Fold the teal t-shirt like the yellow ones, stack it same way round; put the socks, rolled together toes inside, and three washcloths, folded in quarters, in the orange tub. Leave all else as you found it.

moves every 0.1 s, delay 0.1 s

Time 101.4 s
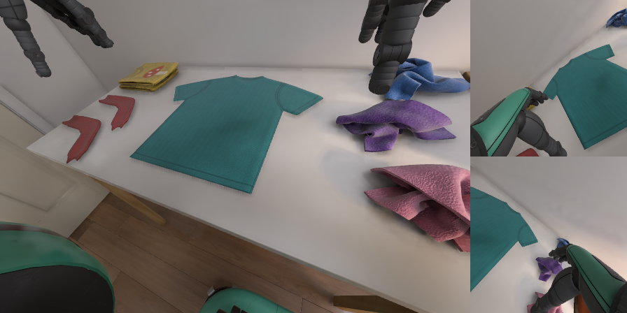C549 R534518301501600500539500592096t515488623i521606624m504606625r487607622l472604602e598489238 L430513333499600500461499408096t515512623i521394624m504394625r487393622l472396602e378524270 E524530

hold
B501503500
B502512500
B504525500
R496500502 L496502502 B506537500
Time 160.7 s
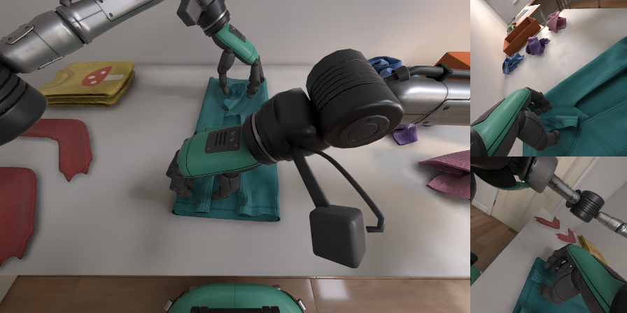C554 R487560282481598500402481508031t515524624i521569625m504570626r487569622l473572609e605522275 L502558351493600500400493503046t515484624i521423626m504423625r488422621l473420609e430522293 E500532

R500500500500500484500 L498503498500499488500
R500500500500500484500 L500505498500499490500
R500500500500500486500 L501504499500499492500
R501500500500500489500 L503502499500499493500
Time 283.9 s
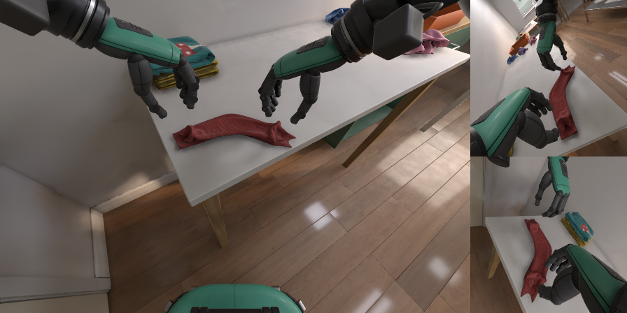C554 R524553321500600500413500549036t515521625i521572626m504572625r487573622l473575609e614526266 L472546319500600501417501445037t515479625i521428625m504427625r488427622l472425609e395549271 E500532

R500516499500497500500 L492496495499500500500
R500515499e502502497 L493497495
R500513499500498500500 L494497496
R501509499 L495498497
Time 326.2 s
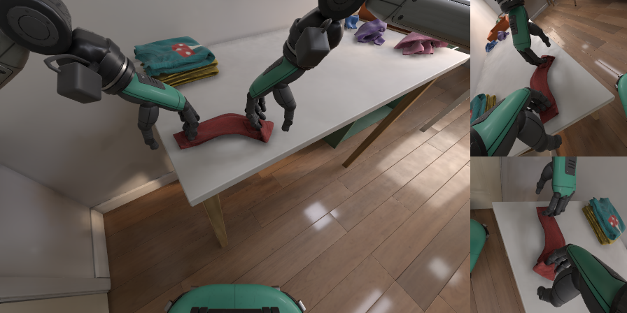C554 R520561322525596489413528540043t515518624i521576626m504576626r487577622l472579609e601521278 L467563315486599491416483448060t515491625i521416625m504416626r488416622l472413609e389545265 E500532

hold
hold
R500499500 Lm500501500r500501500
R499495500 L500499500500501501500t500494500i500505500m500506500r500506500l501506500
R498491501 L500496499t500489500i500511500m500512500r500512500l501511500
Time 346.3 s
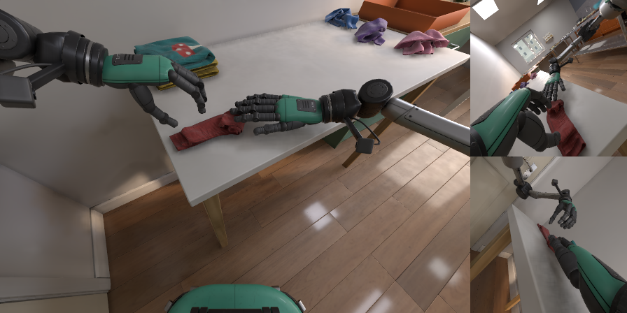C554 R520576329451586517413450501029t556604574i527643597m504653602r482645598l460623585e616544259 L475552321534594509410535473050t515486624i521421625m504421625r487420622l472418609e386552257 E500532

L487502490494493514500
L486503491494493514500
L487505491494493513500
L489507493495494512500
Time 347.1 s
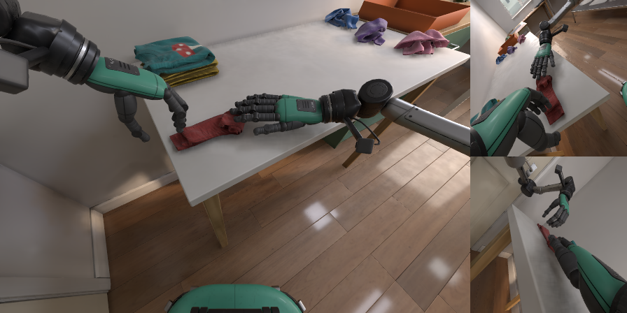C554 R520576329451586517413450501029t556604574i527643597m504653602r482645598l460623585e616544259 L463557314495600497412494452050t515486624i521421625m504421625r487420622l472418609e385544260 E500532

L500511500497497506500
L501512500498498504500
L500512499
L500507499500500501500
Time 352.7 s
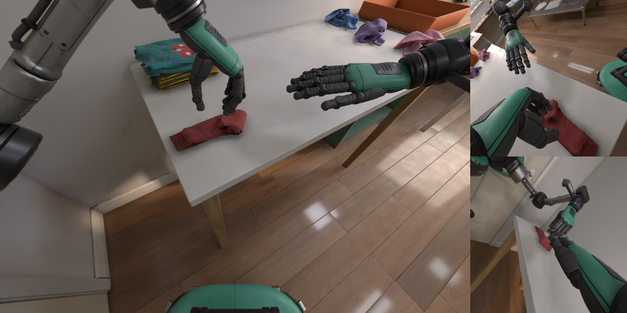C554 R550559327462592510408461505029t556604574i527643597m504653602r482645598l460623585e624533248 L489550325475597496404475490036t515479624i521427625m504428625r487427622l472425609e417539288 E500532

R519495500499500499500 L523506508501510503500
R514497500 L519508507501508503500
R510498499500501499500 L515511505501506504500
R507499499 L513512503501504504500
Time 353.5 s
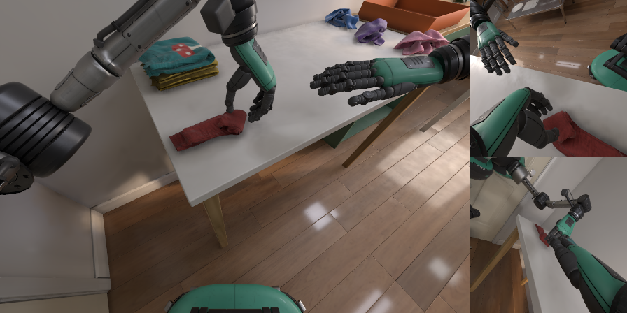C554 R562557327463593510407463506029t556604574i527643597m504653602r482645598l460623585e625532245 L504557330466594503407465510036t515479624i521427625m504428625r487427622l472425609e434537293 E500532

hold
L501503500501501502500
L502506500501503503500
L503508500501504504500e504494502
L504509501501504505500e504491502
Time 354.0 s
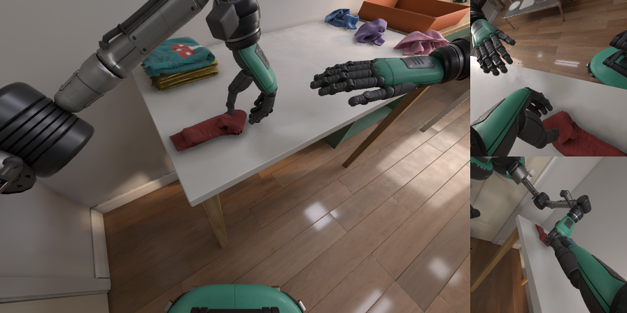C554 R562557327463593510407463506029t556604574i527643597m504653602r482645598l460623585e625532245 L504559330463593504408463512036t515479624i521427625m504428625r487427622l472425609e435537294 E500532

Re500497500 L503508501501503505500e505492502
L502507500501503504500e504494501
Le501497500
hold
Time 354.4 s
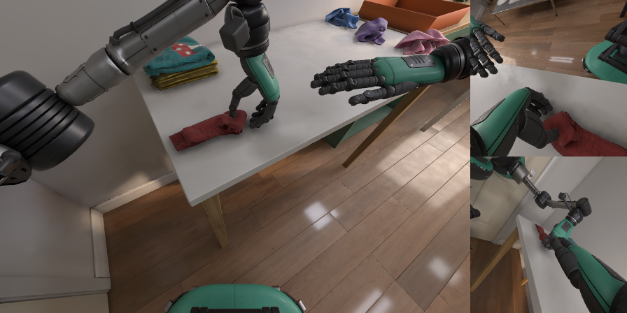C554 R561556327464593510407463506029t556604574i527643597m504653602r482645598l460623585e625531245 L505562331457590508411457516036t515479624i521427625m504428625r487427622l472425609e437533294 E500532

L500500500
hold
hold
L501499500500500501500t500496500i500503500m500503500r500504500l500503500
L501500500500500502500t500494500i500504500m500505500r500506500l500505500e501492501
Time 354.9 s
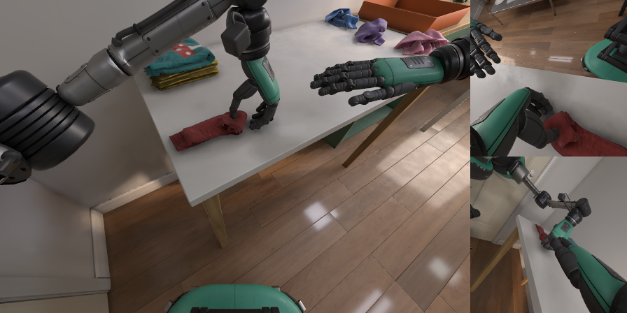C554 R562557327463593510407463506029t556604574i527643597m504653602r482645598l460623585e625531245 L505563331457590508412456516036t515479624i521427625m504428625r487427622l472425609e437533294 E500532

L499501500501500503500i500504500e499489501
L497501500501500503500t500495500i500504500m500505500r500506500l500505500e498492500
L497500500500500502500t500496500i500504500m500505500r500506500l500505500e499495500
L497501500500500502500t500496500i500504500m500505500r500506500l500505500
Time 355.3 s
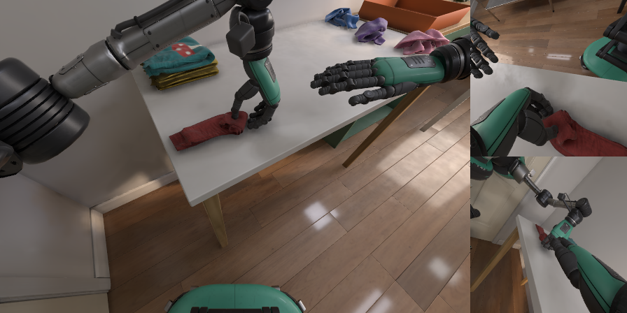C554 R561556327463593510407463506029t556604574i527643597m504653602r482645598l460623585e625531245 L505563331454588509413453516025t515473624i521432625m504433625r487434622l472430609e437530294 E500532

L497502500500500502500t500496500i500504500m500505500r500506500l500505500
L497501500501500502500t500496500i500504500m500505500r500506500l500505500
L497501501501500502500t500495500i500504500m500505500r500506500l500506500
L498501501500500503500t500495500i500504500m500505500r500506500l500506500
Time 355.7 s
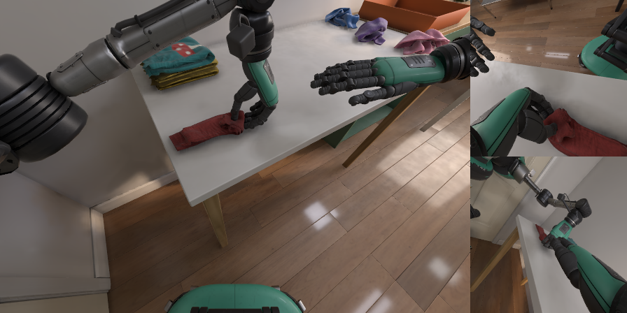C554 R561556327463593510407463506029t556604574i527643597m504653602r482645598l460623585e625531245 L504563331451587509415450516015t515468625i521437625m504439625r487441622l472437609e437529294 E500532

L498501500500500503500t499495500i500505500m500505500r500506500l500506500
L498501500501500502500t499494500i500505500m500505500r500506499l501506500
L497502500501500502500t500493500i500505500m500506500r500506499l501506500
L497502500500500502500t500492499i500505500m500506499l500506500
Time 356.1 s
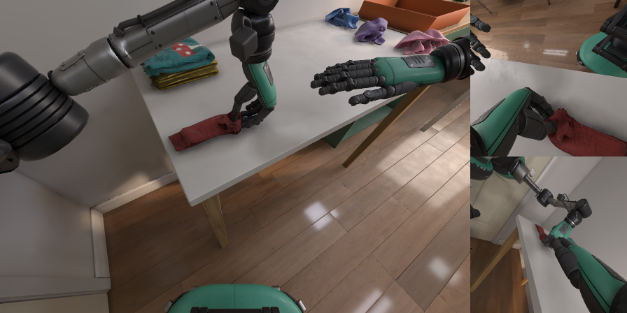C554 R562556327463593510407463506029t556604574i527643597m504653602r482645598l460623585e625531245 L503564331448585510417447515007t515465625i521442626m504444626r487449622l472444609e437529294 E500532

L498502500500500502500t500494499i500506500m500507499l500505500
L499502500500500502500t500495498i500507499m500507498e500494500
Li500508499m500507499
L499501500500500501500t500491498i500505499m500503499
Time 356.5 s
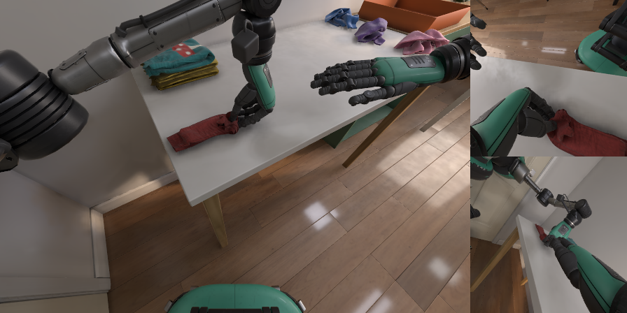C554 R562556327463593510407463506029t556604574i527643597m504653602r482645598l460623585e625531245 L502564331445583510418444515004t515466626i521446626m504448627r487453621l472451610e438528295 E500532

Lt501478493i499508497m501505497
Lt503465486i498515493m501508494
Lt504456479i497520490m501512493
hold
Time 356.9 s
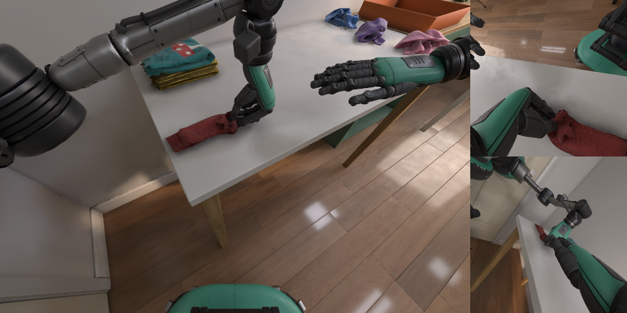C554 R562556327463593510407463506029t556604574i527643597m504653602r482645598l460623585e625531245 L502564332445583510419444515001t516465626i522448626m504449626r487453621l472451610e438527295 E500532

hold
Lt504459479
L500501500500500499500
L499499500500499496500
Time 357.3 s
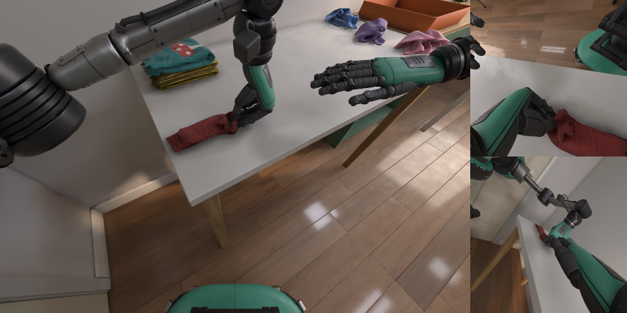C554 R562556327463593510407463506029t556604574i527643597m504653602r482645598l460623585e625531245 L501564332445583510419444515000t516462626i523447626m502451625r487453621l472451610e438527295 E500532

L499496500499498493500
L498495500499498492500
L498494499499498491500i496522490
L498493499499498490500
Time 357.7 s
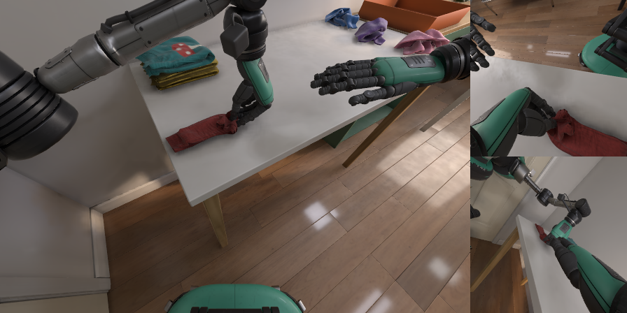C554 R562556327463593510407463506029t556604574i527643597m504653602r482645598l460623585e625531245 L501563332451587508414450514000t516461626i523446627m502451625r487453621l472451610e435528294 E500532

L497493500498498489500
L496493500498498489500i496524489
L496493500498497489500
L496493499498497488500
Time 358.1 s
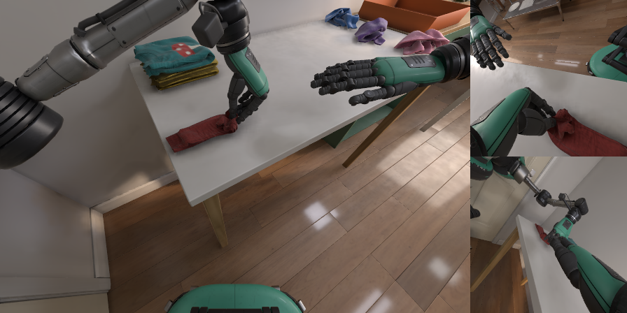C554 R562556327463593510407463506029t556604574i527643597m504653602r482645598l460623585e625531245 L501561331465594505407465512000t516459625i523444627m502451626r487453621l472451610e428531293 E500532

L495493500499497488500
L495493500499496488500
L495493499499495488500t504463480
L494493499500494488500
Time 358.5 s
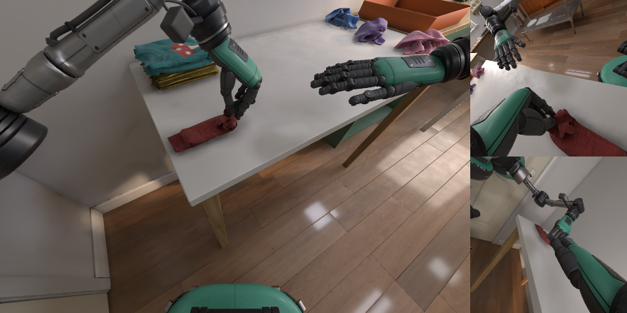C554 R562556327463593510407463506029t556604574i527643597m504653602r482645598l460623585e625531245 L499558331484599502402484507000t516459625i522444627m502451626r487453621l472451610e421535290 E500532

L493493498500494487500
L492493498500495487500
L492494498500495487500e479509487
L492495498500494487500
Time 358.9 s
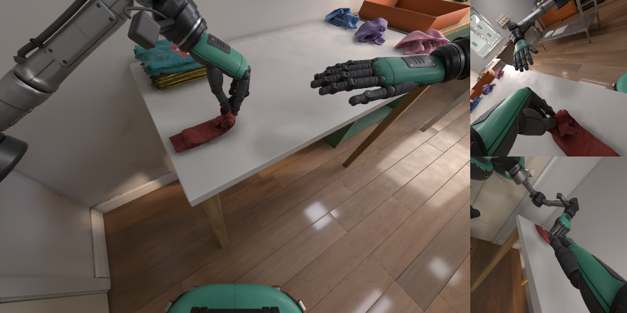C554 R562556327463593510407463506029t556604574i527643597m504653602r482645598l460623585e625531245 L497555330503600501400503499000t515459625i522444627m502450626r487453621l472451610e412540286 E500532

L491497498500494488500
L491498498500494488500
L492499498501494488500
L492500497501493489500
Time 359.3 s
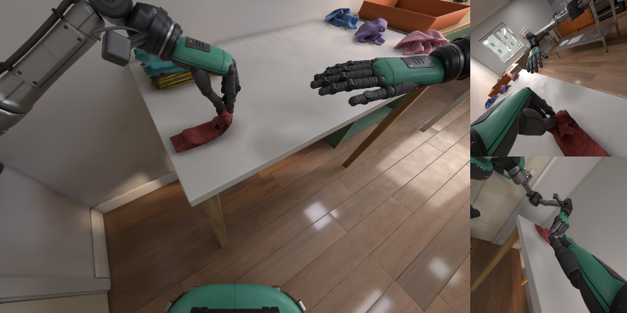C554 R562557327463593510407463506029t556604574i527643597m504653602r482645598l460623585e625531245 L494554330521598503403522490000t515458625i522444627m501450626r487453621l472451610e404544279 E500532

L492501497502493490500
L492500497502493490500
L493500497502493490500
L493501497502493491500
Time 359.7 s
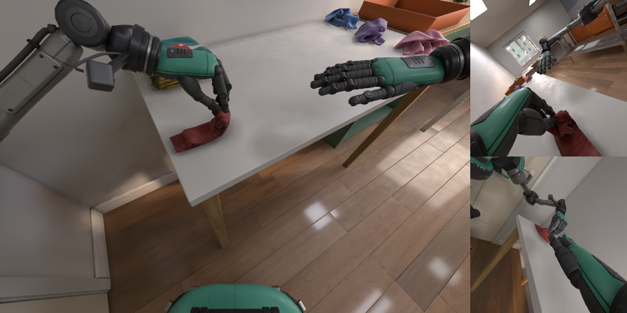C554 R562557327463593510407463506029t556604574i527643597m504653602r482645598l460623585e625531245 L491554329536593509409537481000t515458625i522444627m501450626r487453621l472451610e396549271 E500532

L493501497502494492500m504512494
L493501498502494492500i497526489
L493501498501494492500
L494500497501495493500t505464481
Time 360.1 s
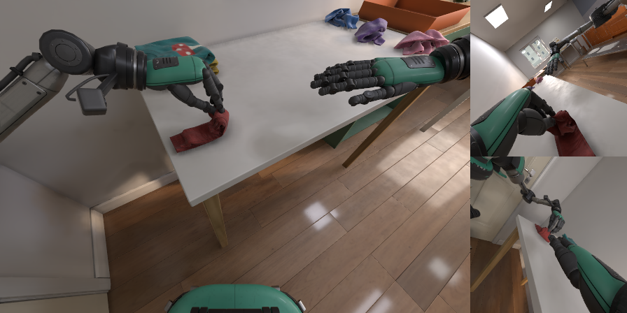C554 R562557327463593510407463506029t556604574i527643597m504653602r482645598l460623585e625531245 L489554328546588516416548474000t515458625i522444627m502450627r487453621l472451610e390552263 E500532

L495500497501496494500t505463481
L497500499501497496500
hold
L500500500
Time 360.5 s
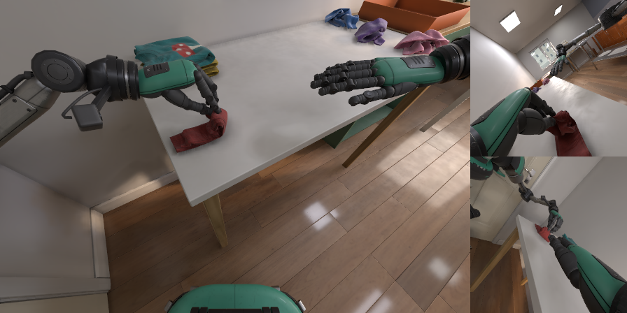C554 R562557327463593510407463506029t556604574i527643597m504653602r482645598l460623585e625531245 L488554327551584519422555470000t515458625i522444627m502450627r487453621l472451610e387553257 E500532

hold
hold
L497501498501498499500
L495502496501496498500
L493504495501494496500e489493484
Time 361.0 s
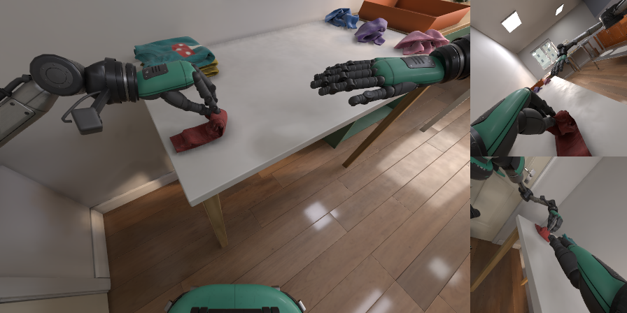C554 R562557327463593510407463506029t556604574i527643597m504653602r482645598l460623585e625531245 L487555327552583521423556469000t515457625i523444627m502449627r487453621l472451610e386552256 E500532

L493504495502493496500
L493505494502493496500
L494506494502494496500
L494507495501495497500
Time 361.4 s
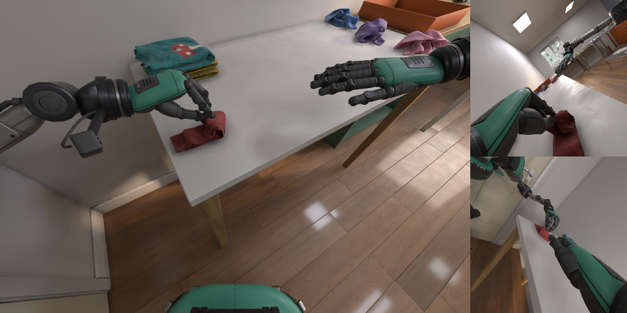C554 R562557327463593510407463506029t556604574i527643597m504653602r482645598l460623585e625531245 L484556325554579528430561463000t515457625i523444627m502449627r487453621l472451610e381550249 E500532

L495506495501496498500
L496506496501497498500
L497506497501498499500
L498504499
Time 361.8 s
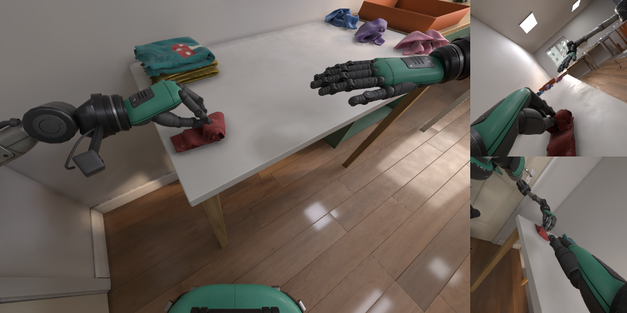C554 R562557327463593510407463506029t556604574i527643597m504653602r482645598l460623585e625531245 L482559324555577533434564461000t515457625i523444627m502449627r487453621l472451610e378547243 E500532

L500501499500499500500
L500500500
hold
hold
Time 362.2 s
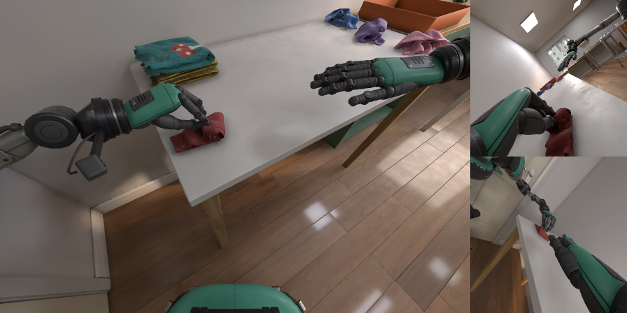C554 R562557327463593510407463506029t556604574i527643597m504653602r482645598l460623585e625531245 L482560324554577534434564460000t515457625i523444627m502449627r487453621l472451610e378547242 E500532

Lt503474488i497518493m503507495r500496501l499496500
Lt501496496i498502498m502495498r500492500l499490500
Lt500511499i499497497m502491497r499482502l500484500
Lt500515500i499493498m501489498r500486501l500488500
Lt500515500i500492498m501489499r500492500l500492500
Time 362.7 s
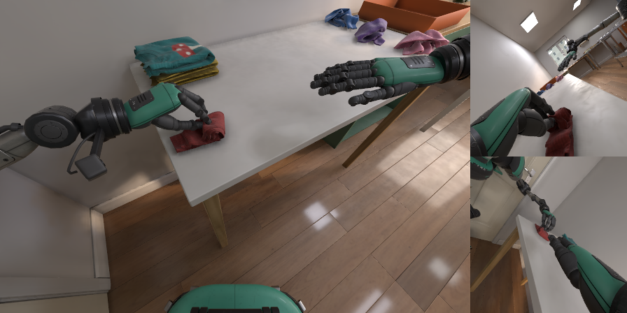C554 R562557327463593510407463506029t556604574i527643597m504653602r482645598l460623585e625531245 L482560324554577534434564460001t515459624i521442627m503444625r487444622l472442610e378547242 E500532

Lt500508500i500494500m500493501r501497499l501496500
Lt500502500i500499500m500498501
Lt500499501
hold
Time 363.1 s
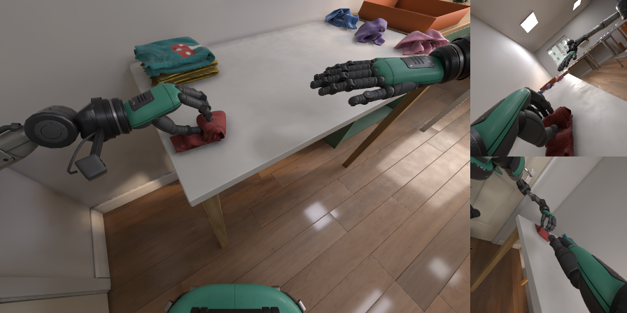C554 R562557327463593510407463506029t556604574i527643597m504653602r482645598l460623585e625531245 L482560324554577534434564460023t515473624i521435625m504434625r488435622l472434610e378547242 E500532

Lm500501500
L499498499499500501500t500499500
L497497498
L497496498499500502500
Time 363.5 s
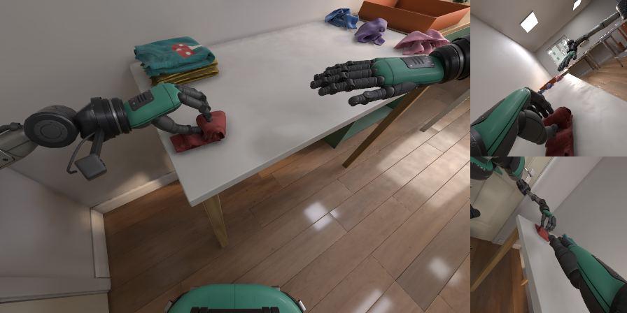C554 R562557327463593510407463506029t556604574i527643597m504653602r482645598l460623585e625531245 L482560323554577533434563460021t515471625i521436625m504435625r488435622l473433610e378547242 E500532

L497495498498500503500
L498494499497501504500
L499493499497502505500
L499493499497502506500
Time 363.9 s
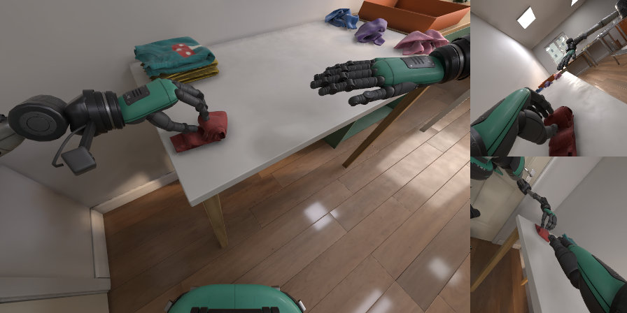C554 R562557327463593510407463506029t556604574i527643597m504653602r482645598l460623585e625531245 L480558323551580531431559458020t515471625i521436625m504436625r488435622l473433610e377545243 E500532

L499493500497502506500
L500494500496501505500
L500494500497501505500
hold
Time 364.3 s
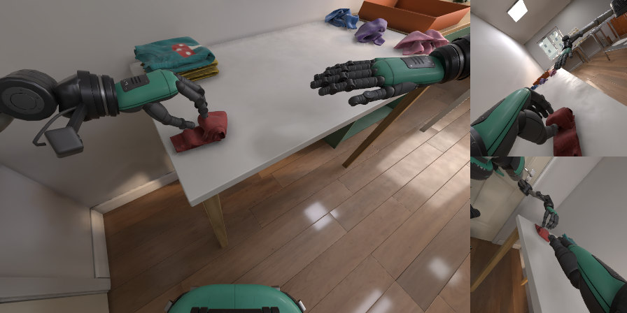C554 R562557327463593510407463506029t556604574i527643597m504653602r482645598l460623585e625531245 L480555322545586525426551457020t515471625i521436625m504436625r488435622l473433610e379545247 E500532

hold
hold
L501497500499501502500t500505500i500495500m500495500r500495500l500495500
L502495500497501505500t500511500i500489500m500489500r500490500l500489500
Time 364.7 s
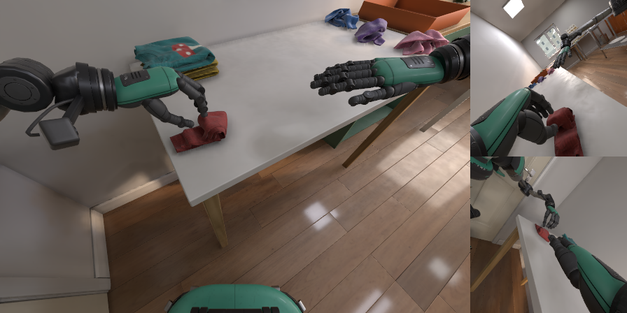C554 R562557327463593510407463506029t556604574i527643597m504653602r482645598l460623585e625531245 L479555322542587524424549457020t515471625i521436625m504436625r488435622l473433610e379545248 E500532

L503493501496502507500t500511500i500489500m500489500r500490500l500489500
L503493501496502508500r500493500
L504493502496503509500
L505493502495503510500
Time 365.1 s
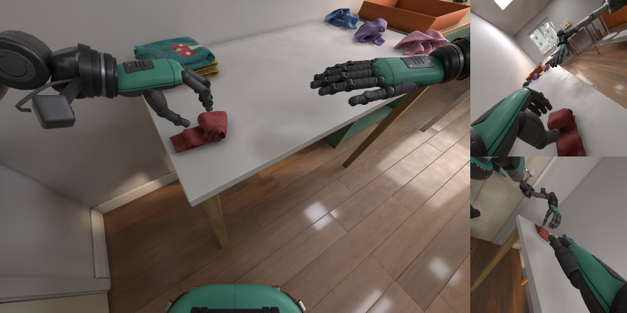C554 R562557327463593510407463506029t556604574i527643597m504653602r482645598l460623585e625531245 L480552323535592519419539457042t515482625i521425625m504425625r488424622l473422610e382545254 E500532

L506494502494503511500
L506496503494503512500
L508497503495504512500
L509499503495504513500
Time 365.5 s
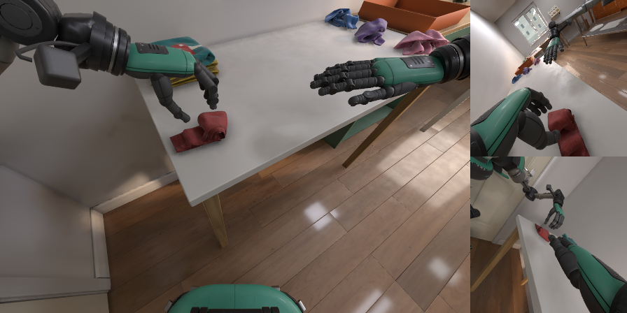C554 R562557327464593510407463506029t556604574i527643597m504653602r482645598l460623585e625531245 L482550323520598509412522458044t515483625i521424625m504424625r488423622l473422610e389544265 E500532

L510500504495504513500
L511500505495504513500
L512501505495504513500
L512501504495504513500
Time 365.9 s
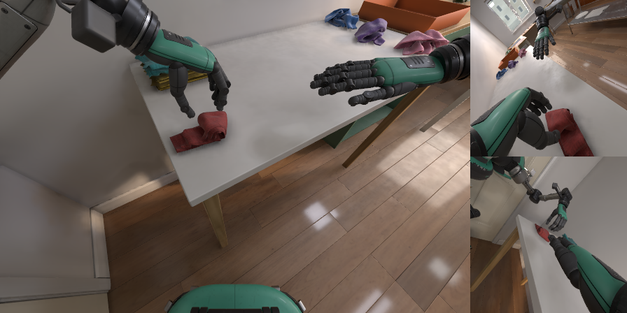C554 R562557327464593510407463506029t556604574i527643597m504653602r482645598l460623585e625531245 L485550325501600501407501462044t515483625i521424625m504424625r488423622l473422610e399540277 E500532

L511501504495504513500
L509502503496504513500
L508504503497503512500
L508506502497503511500
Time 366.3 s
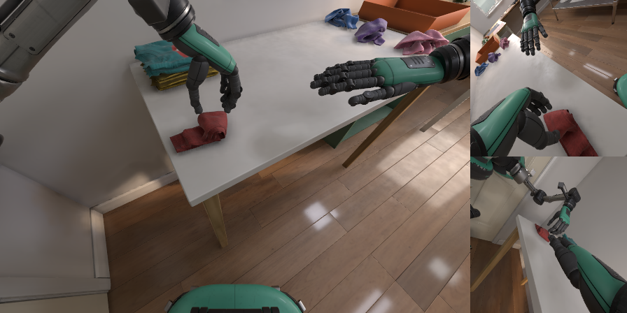C554 R562557327464593510407463506029t556604574i527643597m504653602r482645598l460623585e625531245 L489551326481598493407480469044t515483625i521424625m504424625r488423622l473422610e410535286 E500532

L507506502497503510500
L506506502498503509500
L505506501498502507500
L504504501498501506500
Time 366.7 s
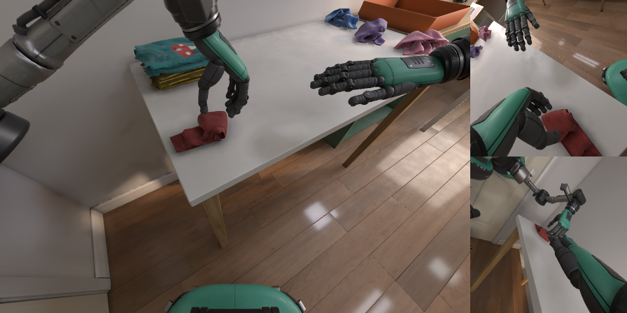C554 R561557327463593510407463506029t556604574i527643597m504653602r482645598l460623585e625531245 L491554327466594490410465474044t515483625i521424625m504424625r488423622l473422610e419532290 E500532

L502502501
hold
L500500499
hold
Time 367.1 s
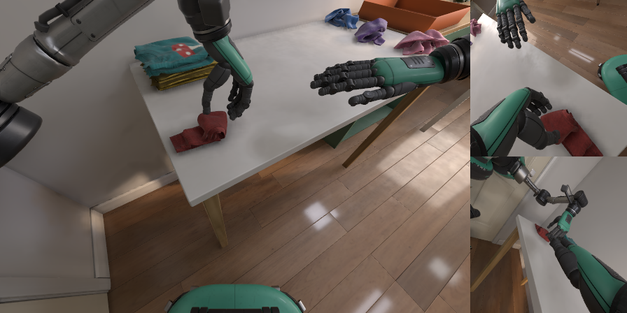C554 R561557327463593510407463506029t556604574i527643597m504653602r482645598l460623585e625531245 L492555328461591489412459475044t515483625i521424625m504424625r488423622l473422610e422531291 E500532

Lt500502500i500498500m500498500r500498500l500498500
L501502500500500501500t500504500i500496500m500496500r500496500l500496500
L502505501500499501500
L502507501500498501500
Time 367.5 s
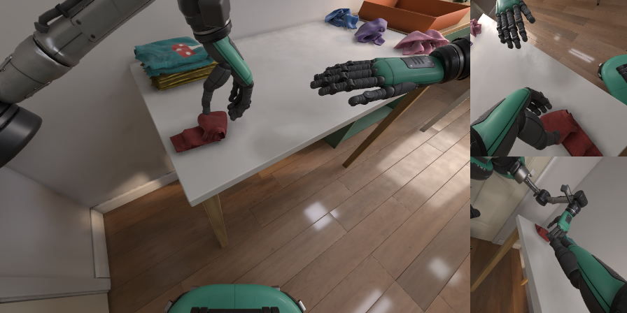C554 R562557327463593510407463506029t556604574i527643597m504653602r482645598l460623585e625531245 L492555328461591489412459475047t515484625i521422625m504422625r488422622l473420610e422531291 E500532

L502509501500498501500e500500500
L502510501500497501500
L502509502500497501500
L502508501500498501500
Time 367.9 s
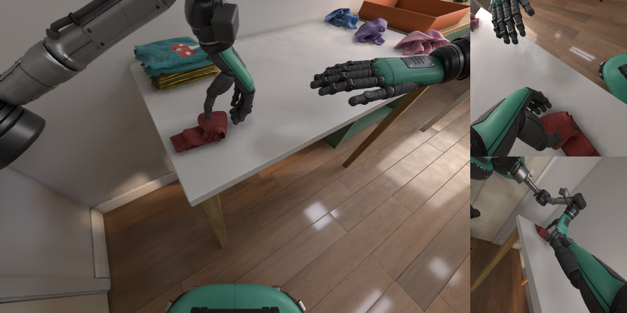C554 R562557327463593510407463506029t556604574i527643597m504653602r482645598l460623585e625531245 L493559328460591487414458472051t515486625i521420625m504420625r488420622l473418610e423531291 E500532

L502506501500498501500
hold
hold
hold
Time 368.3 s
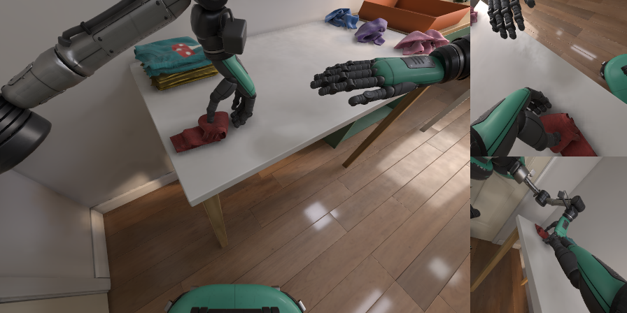C554 R562557327463593510407463506029t556604574i527643597m504653602r482645598l460623585e625531245 L494562329459590486415456470051t515486625i521420625m504420625r488420622l473418610e423532291 E500532

L499500500499500501500t500494500i500505500m500505500r500505500l500503500
L498501499
L498501499499500501500t500494500i500505500m500505500r500505500l500503500
L497501499t500495500i500505500m500505500r500505500l500503500
